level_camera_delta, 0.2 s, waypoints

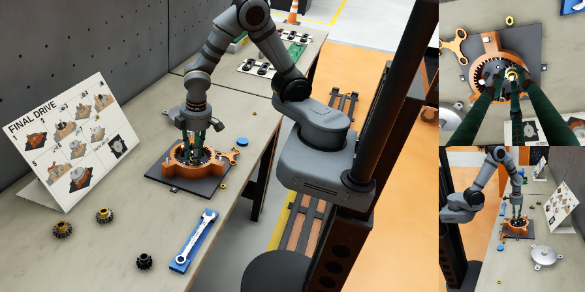R -30 740 952, 0 100 0, 20 0 -98, 33. Base. Camera 818, 4 58 81, 100 -8 0

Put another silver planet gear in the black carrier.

R490470490500500500511 B500500500
